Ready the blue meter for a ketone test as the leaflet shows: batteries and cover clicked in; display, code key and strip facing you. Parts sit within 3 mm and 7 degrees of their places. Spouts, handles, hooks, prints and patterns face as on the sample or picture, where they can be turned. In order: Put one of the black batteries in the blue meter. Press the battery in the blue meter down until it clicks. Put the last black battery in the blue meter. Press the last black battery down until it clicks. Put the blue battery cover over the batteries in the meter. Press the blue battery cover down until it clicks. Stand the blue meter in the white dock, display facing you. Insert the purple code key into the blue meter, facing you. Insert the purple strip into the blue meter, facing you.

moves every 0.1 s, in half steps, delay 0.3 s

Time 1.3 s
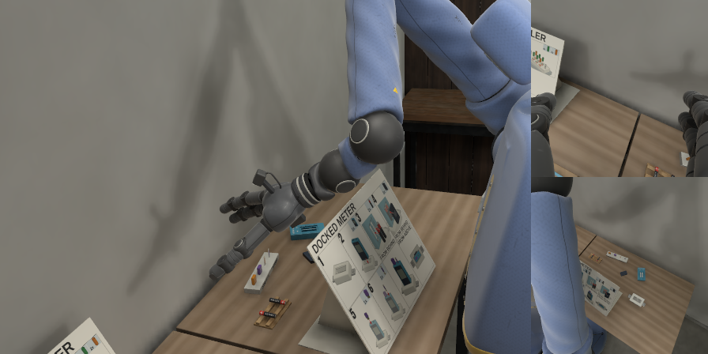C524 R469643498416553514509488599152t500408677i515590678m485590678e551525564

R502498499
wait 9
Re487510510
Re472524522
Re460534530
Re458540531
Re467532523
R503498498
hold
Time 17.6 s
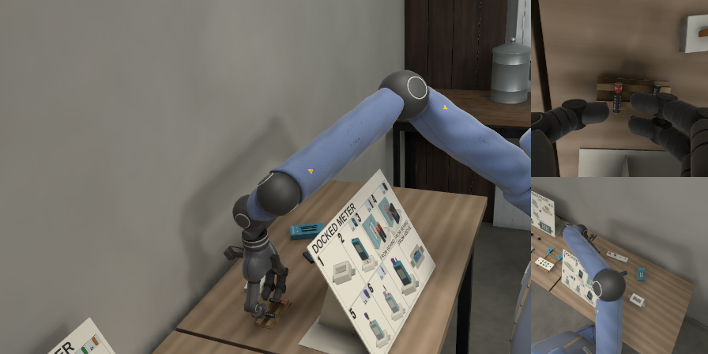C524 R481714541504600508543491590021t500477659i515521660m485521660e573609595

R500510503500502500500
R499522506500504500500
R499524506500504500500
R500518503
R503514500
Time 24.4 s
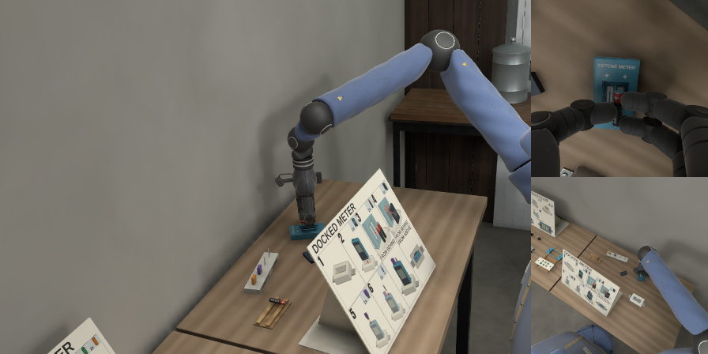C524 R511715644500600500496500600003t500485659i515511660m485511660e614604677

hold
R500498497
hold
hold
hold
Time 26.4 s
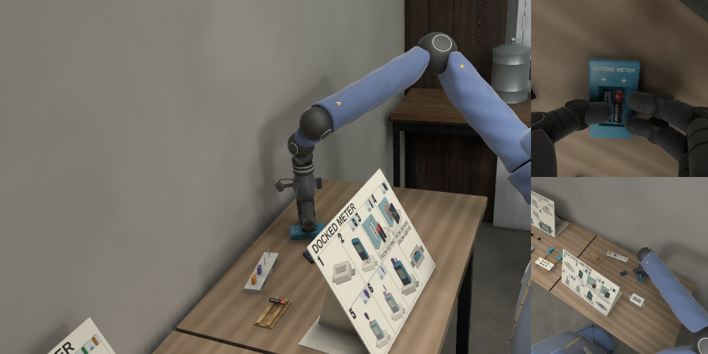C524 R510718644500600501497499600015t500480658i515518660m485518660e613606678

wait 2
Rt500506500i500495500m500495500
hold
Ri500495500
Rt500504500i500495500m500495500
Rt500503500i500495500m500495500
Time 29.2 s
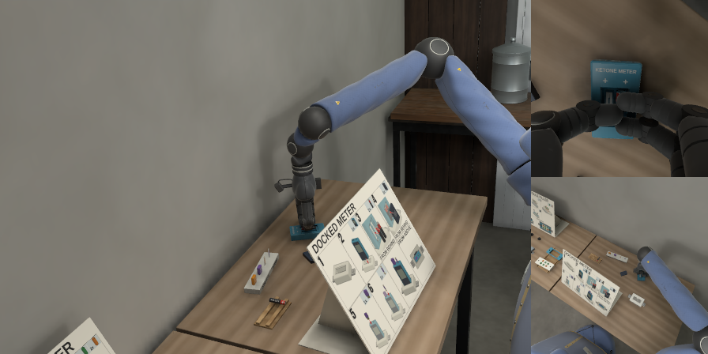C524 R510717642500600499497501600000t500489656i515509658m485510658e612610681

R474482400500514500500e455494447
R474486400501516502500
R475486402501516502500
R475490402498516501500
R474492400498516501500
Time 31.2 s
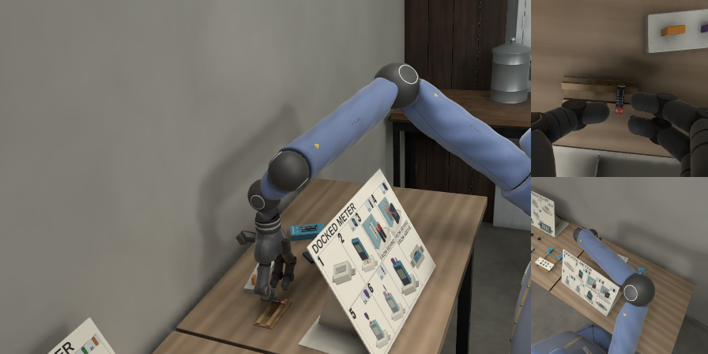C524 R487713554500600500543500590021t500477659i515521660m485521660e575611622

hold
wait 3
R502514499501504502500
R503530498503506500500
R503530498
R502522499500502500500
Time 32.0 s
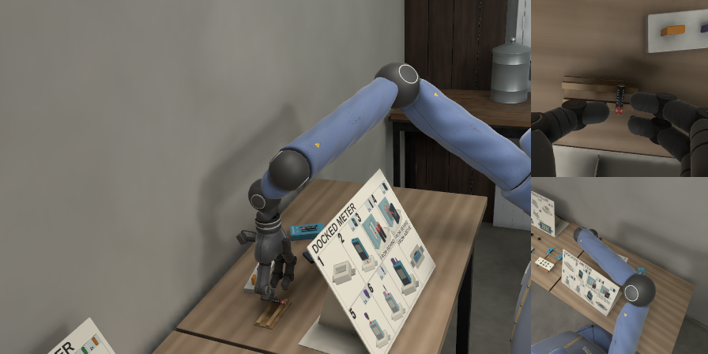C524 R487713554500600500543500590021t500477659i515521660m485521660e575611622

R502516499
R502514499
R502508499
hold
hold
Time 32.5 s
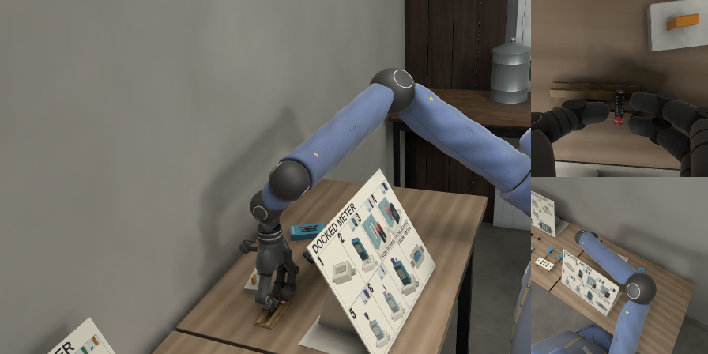C524 R487720554500600500545500589021t500477659i515521660m485521660e572614624

hold
Rt500507500i500495500m500495500
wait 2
Rt500504500i500495500m500495500
Ri500495500m500495500
Rt500503500i500495500m500495500
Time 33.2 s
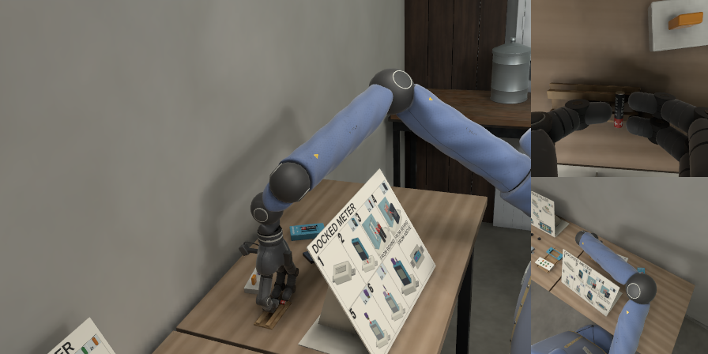C524 R487721554500600500545500589013t500482659i515518660m485518660e572615624

Rt500501500i500495500m500495500
Rt500500499i500500499m500500499
Rt500502498i500499499m500499499
Rt500504497i500498498m500498498
R502492499
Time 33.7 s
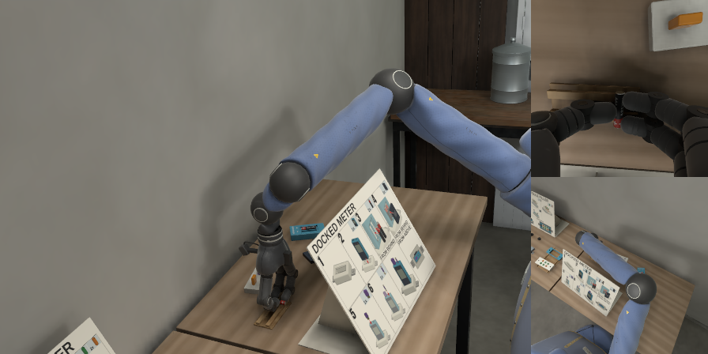C524 R487721554500600500545500589005t500485659i515512660m485512660e572615624

R502480499t500505498i500496498m500496498
R500470497t500504498
R502468496
R502474499
R502486499
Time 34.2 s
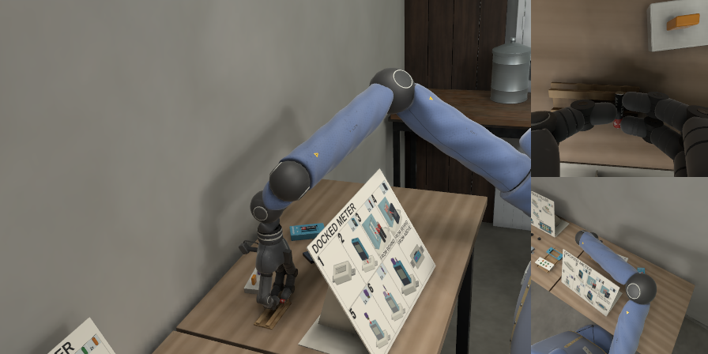C524 R487720554500600500545500589004t500486658i515512660m485512660e572614624

hold
hold
hold
R507490518500508500500
R511482540500518500500e514490530
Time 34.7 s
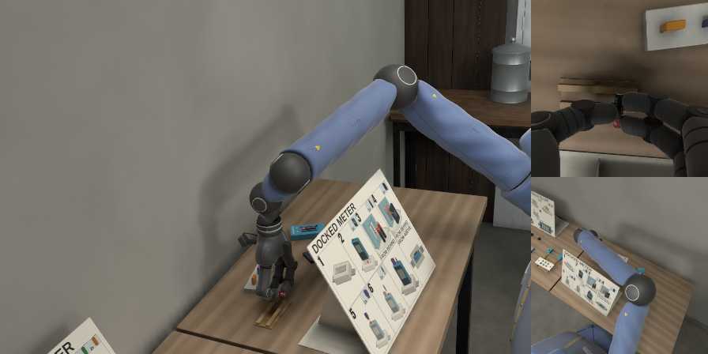C524 R487715554500600500545500589003t500486658i515512660m485512660e574612623

R517476556500536500500e529476536
R520478561500554500500e527484543
R521480565500566500500e523496554
R521486571502570499500e527490550
R521486571502568499500e526492548
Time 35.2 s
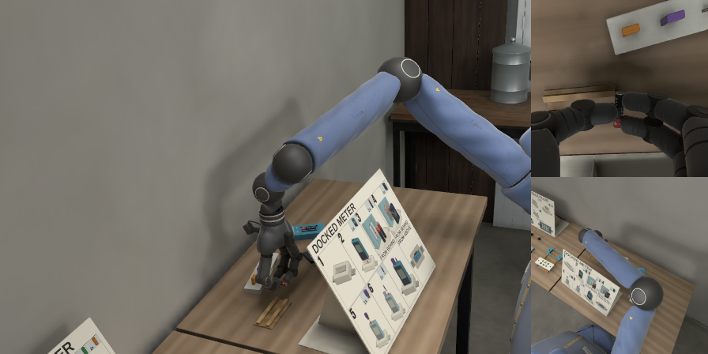C524 R489712563500600500562500578003t500486658i515512660m485512660e578609628

R521488568503568500500e529490546
R519490569501568502500e532490543
R521490568502568499500e526498548
R521492568502568499500e526500546
R519496569502570499500e531494542
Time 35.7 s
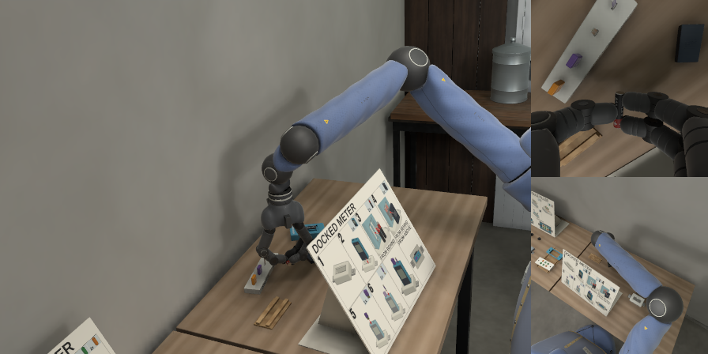C524 R495708582500600500597500526003t500486658i515512660m485512660e586606643

R519494569502568499500e527502547
R521496571502568499500e524510552
R522500569503568500500e532498541
R522498569503568500500e533498538
R523496567502568499500e525510547
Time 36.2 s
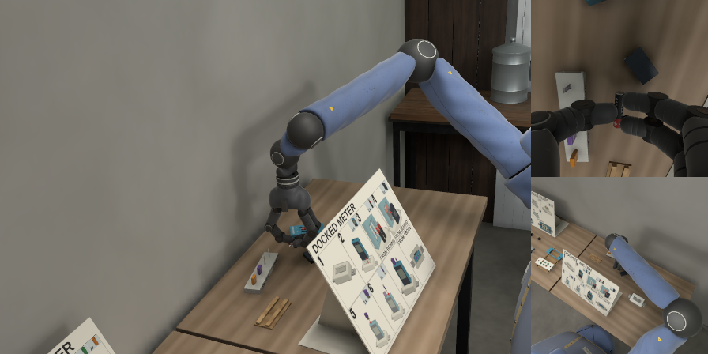C524 R500707602500600500593500463003t500486658i515512660m485512660e595604656

R519502569502568499500e522518549
R518506570502568499500e532502536
R521506568502568499500e532502533
R523504564503566500500e524514542
R519510562503560500500e519524549
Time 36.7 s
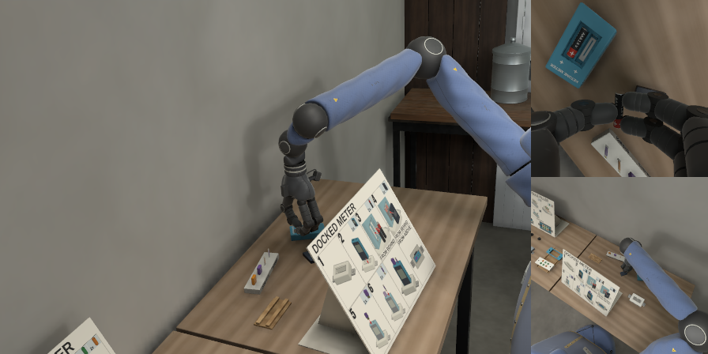C524 R505708622500600500552500414003t500486658i515512660m485512660e603606669

R514514553500542500500e514522540
R511514540500522500500
R509508521502508499500
hold
hold
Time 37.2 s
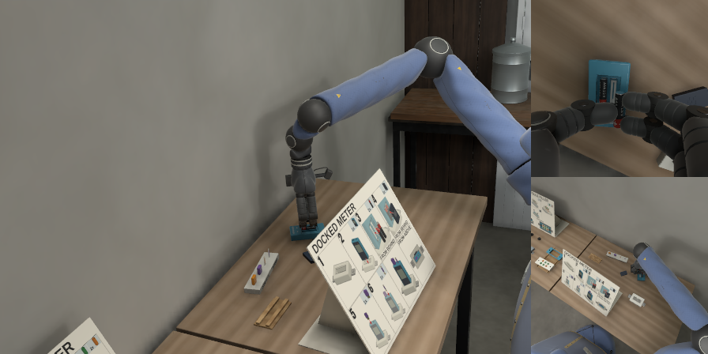C524 R510711638500600499504499400003t500486658i515512660m485512660e611609680

R500496497
hold
hold
R500496497
hold
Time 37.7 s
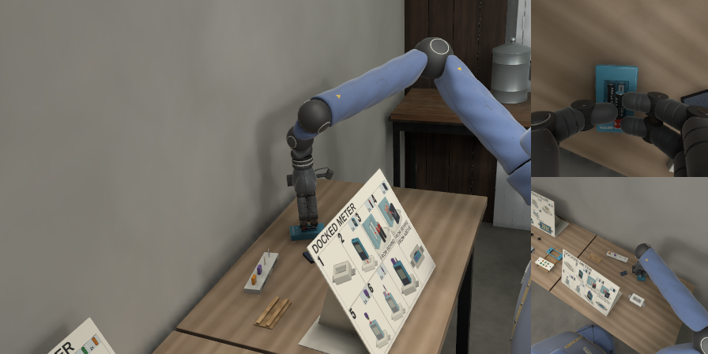C524 R511712640501600500502500400003t500486658i515512660m485512660e611610681

hold
R500496497
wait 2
R502510493501500502500
R504522492
R505526493
R503522498498500501500
hold
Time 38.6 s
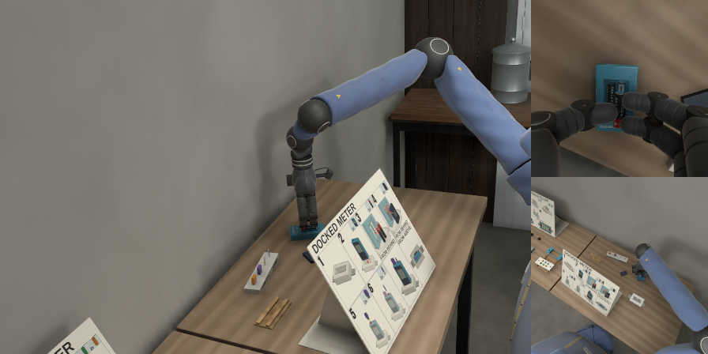C524 R510713640500600500502500400003t500486658i515512660m485512660e611610682

R502502499
hold
hold
R500496497t500502499
Rt500501500i500499500m500499500
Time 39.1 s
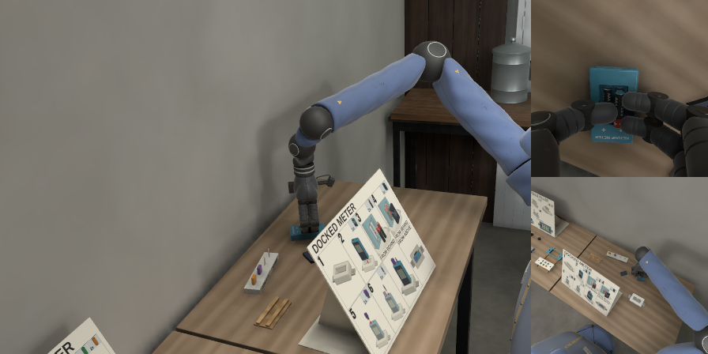C524 R511718639500600499502499400003t500486658i515512660m485512660e611613684

Rt500499500i500501500m500501500
Rt500498500i500503500m500503500
Rt500497500i500504500m500504500
Rt500496500i500504500m500504500
Ri500504500m500504500
hold
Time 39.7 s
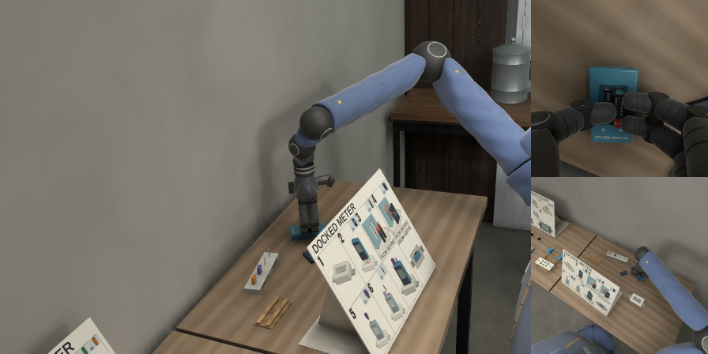C524 R511718639500600499502499400006t500485658i515513660m485513660e611613684

hold
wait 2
R500496497
R500494497
hold
hold
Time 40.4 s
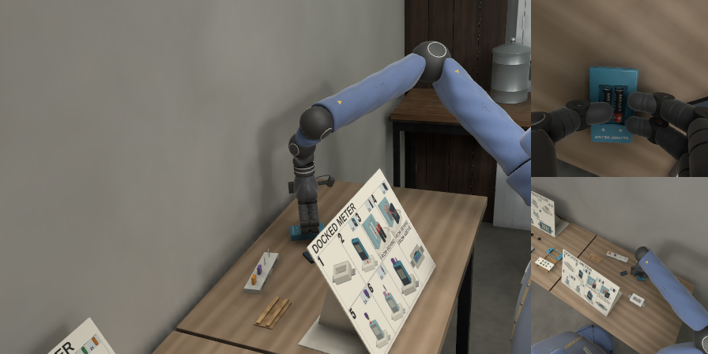C524 R511718639500600499502499400015t500481658i515518660m485518660e611613684

hold
Rt500506500i500495500m500495500
hold
Rt500506500
Rt500504500i500495500m500495500
Rt500503500i500495500m500495500
Rt500503500i500495500m500495500
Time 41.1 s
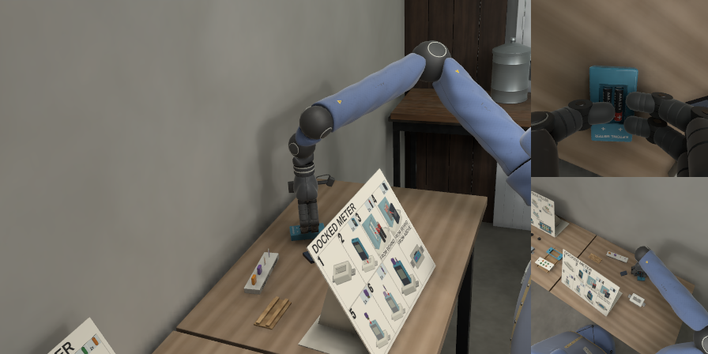C524 R511717639500600499502499400008t500485659i515515660m485515660e611613684

Rt500504500i500495500m500495500
Rt500501499i500499499m500499499
R502500499502498499500t500506496i500495497m500495497
R503508500t500511492i500490494m500490494
R503516500502498499500t500515490i500488493m500488493
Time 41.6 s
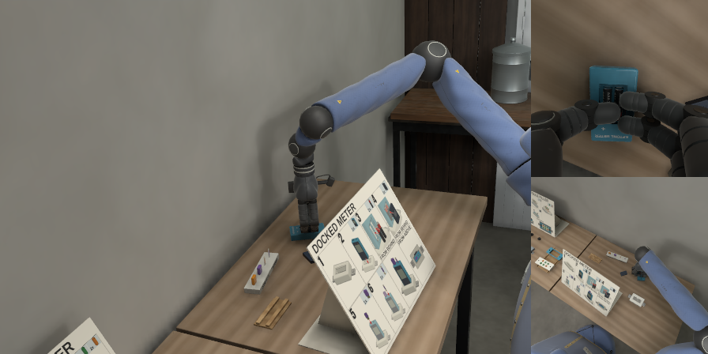C524 R511717639500600499502499400000t500490659i515509660m485508660e611613684

R503522500t500511493i500491495m500491495
R502522499t500507496i500494497m500494497
R502528499
R502532499500500500500t500511494i500491496m500491497e492514506
R502532499i500491497
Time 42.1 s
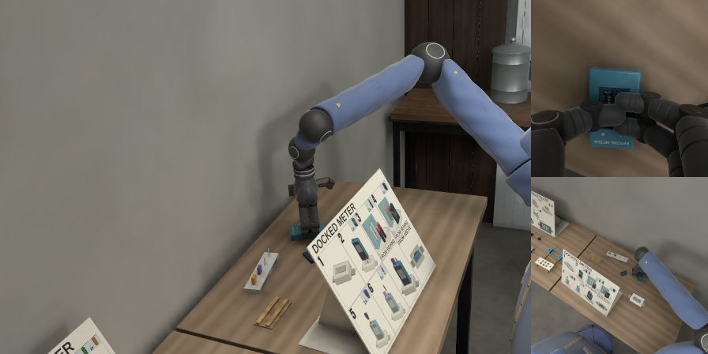C524 R511720639500600500504500400000t500495655i515504657m485504656e610614684

hold
hold
R502510499t500508497i500494499m500495499
R502488499t500495502i500507503m500507503
R502466493502494499500t500481505i500521504m500521504
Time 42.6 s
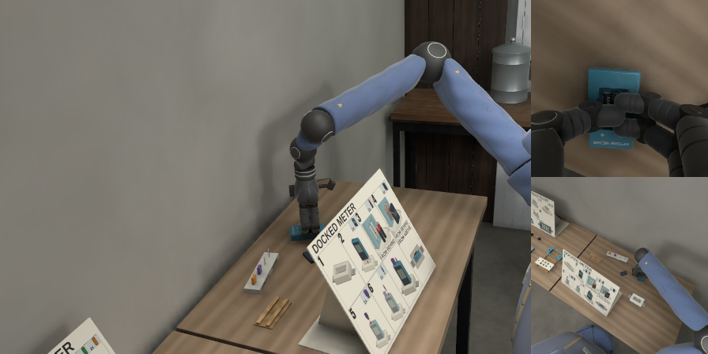C524 R511720639499600500504500400000t500495654i515504655m485503655e610614684

R503450485500486500500t500479504
R502454473500466500500t500479503i500520502m500520502e506472475
R501470469500446500500e499472470
R498482463500434500500e495476468
R500486462500430500500i500503500e496478470
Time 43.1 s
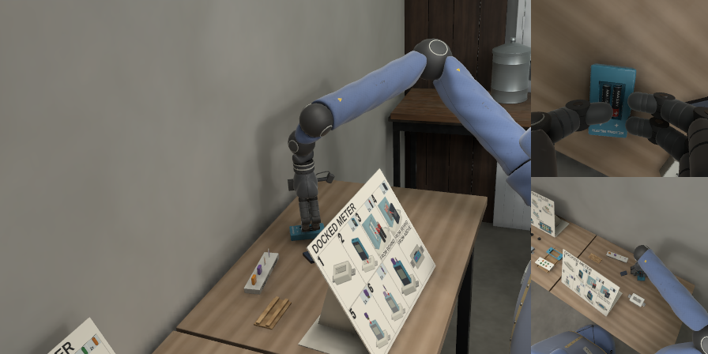C524 R511713638500600500512500401021t500478659i515521660m485521659e611611682

R500488459500430500500e496480470
R500488459499432498500e495480471
R500494459499430498500e493484472
R500496459500430500500e495484471
R499498457498430501500e495484471
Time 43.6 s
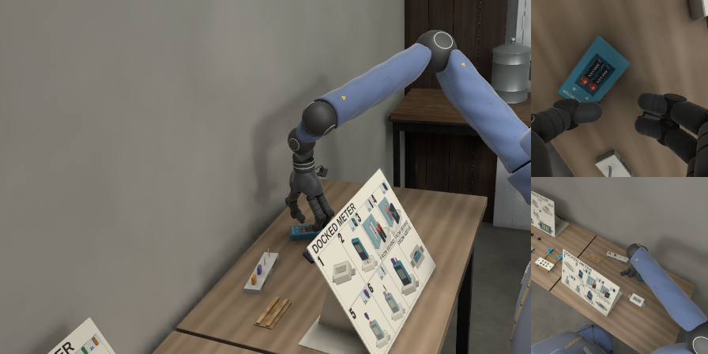C524 R511709628500600501567500426038t500469659i515529660m485529660e611603673

R500500459498432501500
R500504459500432500500
R500508462500430500500
R500510462497432500500e492490473
R501514466497438500500
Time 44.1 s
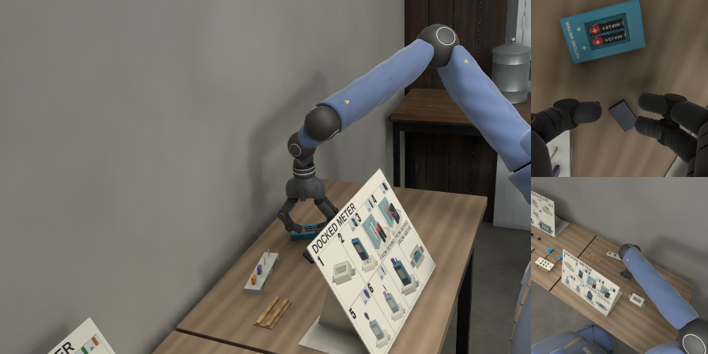C524 R511710618500600500598500482038t500469659i515530660m485529660e610598664

R500516472500452500500
R501518479500468500500
R500510487498484501500
hold
hold
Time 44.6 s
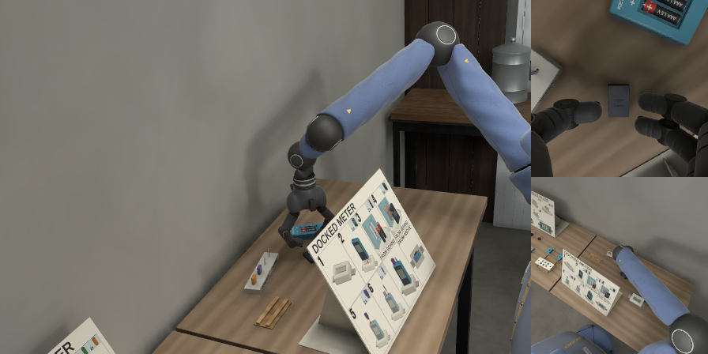C524 R510714609500600501593500536038t500469659i515530660m485529660e608594657

R503510498
R505524496502502499500
R503526498
R503518498
R503514498
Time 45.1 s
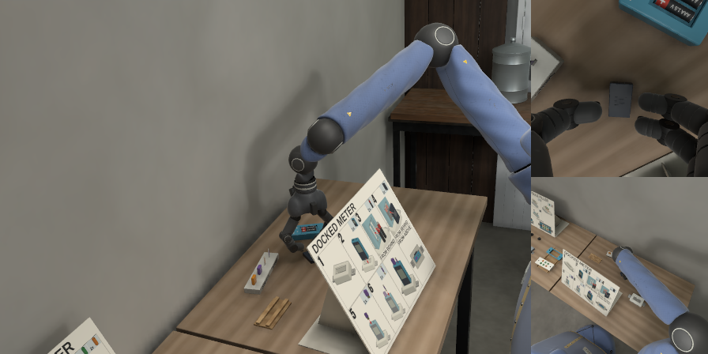C524 R510717608500600500592500540038t500469659i515530660m485529660e607595657

R503514498
hold
hold
hold
Rt500506500i500496500m500496500
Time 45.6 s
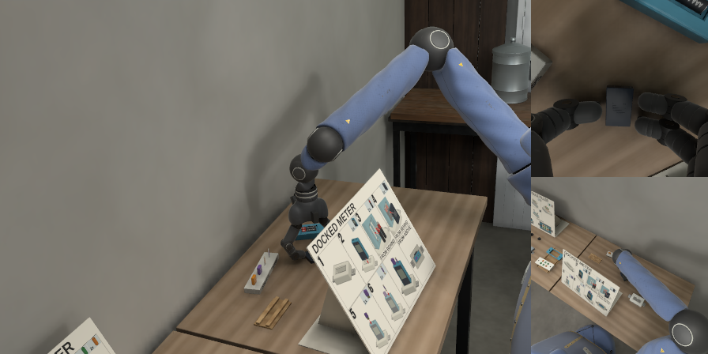C524 R511722608500600500592500539038t500469659i515530660m485529660e605598658

Rt500507500i500495500m500495500
Ri500495500
Ri500495500m500495500
Rt500502500i500495500m500495500
Ri500495500m500495500
Rt500498499i500499500m500500501
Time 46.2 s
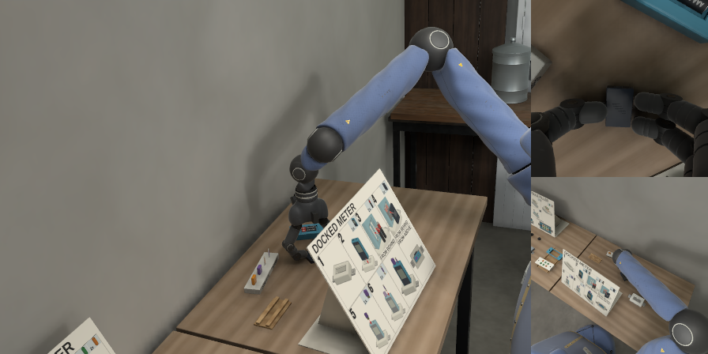C524 R511722608500600500592500539027t500475659i515525660m485525660e605598658

Rt500501498i500499499m500499499
Rt500504497i500497498m500497498
Rt500508497i500493497m500493497
R500496497
R500486497
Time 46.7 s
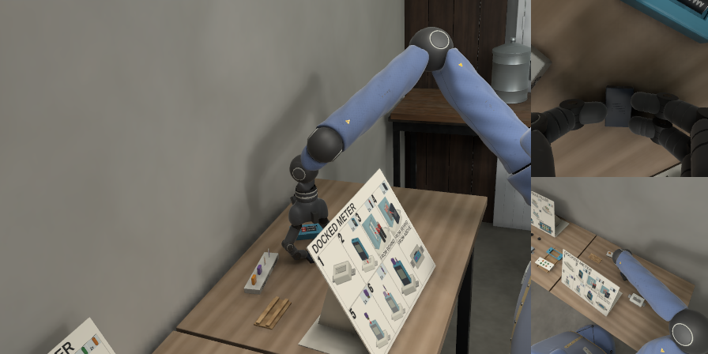C524 R511722608500600500592500539024t500475658i515522660m485522660e605598658

R500474497t500508496
R502468499i500494498
R502468499e511488491
R500480497e507492492
R500492497
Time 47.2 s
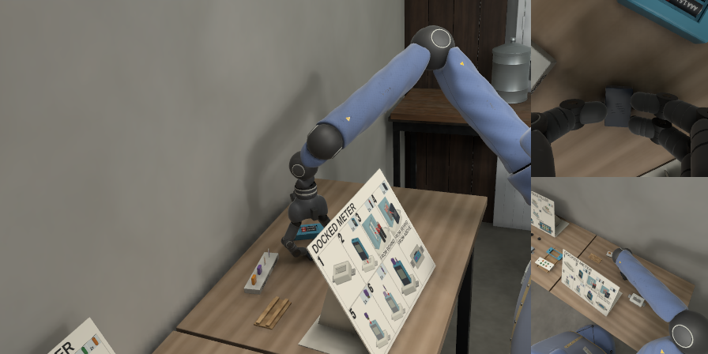C524 R511719608500600500592500539024t500475659i515521660m485521660e606597658

hold
hold
R500484510500488500500e503506516
R502470524500472500500e509508524
R501466540500454500500e518500522
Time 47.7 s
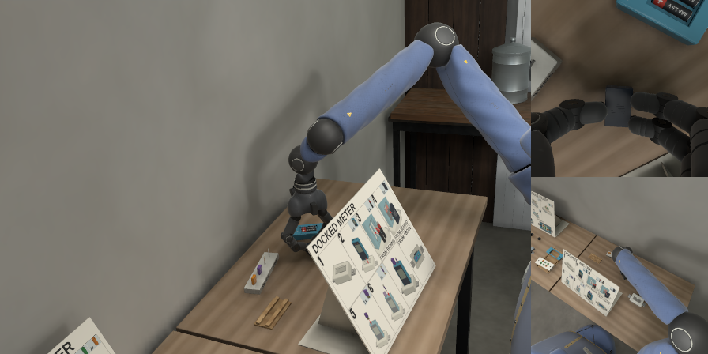C524 R511716608500600500592500539024t500475659i515521660m485521660e607595656

R502470550500442500500e516502523
R501474558500434500500e512512534
R500482564500432500500e510518538
R500490564502432499500e506524539
R502498563502432499500e506520533
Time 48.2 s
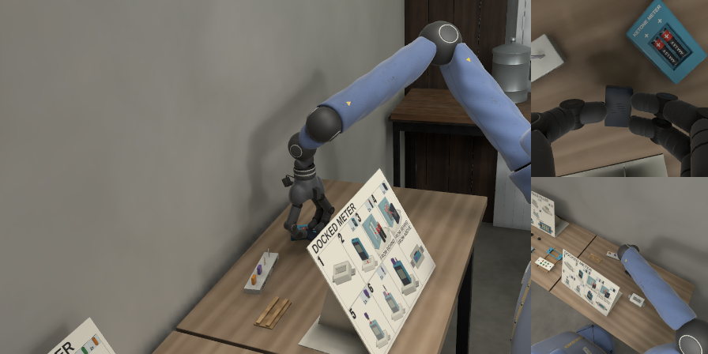C524 R511709618500600500571500570024t500475659i515521660m485521660e611595661

R500506561502432499500e503524536
R501510556500438500500e504518530
R501518543500454500500e502512519
R501518530502470499500e499508511
R501512514503484500500e497506505
